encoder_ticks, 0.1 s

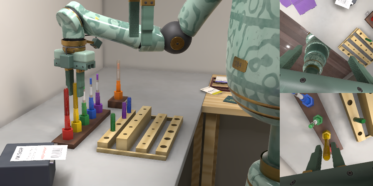R joints 26 16 3 81 144 134 -105, 463 -366 935, 0 0 -100, -76 65 0, 22. L joints 85 6 -84 102 124 -119 136, 346 -42 1139, 0 0 -100, 0 -100 0, 110. Torso joints 475. Base. Camera 506 709 1238, -20 -94 -28, -98 21 2
2343,2233,2083,2967,3692,3573,852,22,3010,2117,1093,3213,3461,690,3597,110,475,0,0,2048

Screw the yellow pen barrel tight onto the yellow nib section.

2343,2239,2076,2965,3702,3569,570,22,3010,2116,1092,3213,3461,690,3597,110,474,0,0,2048
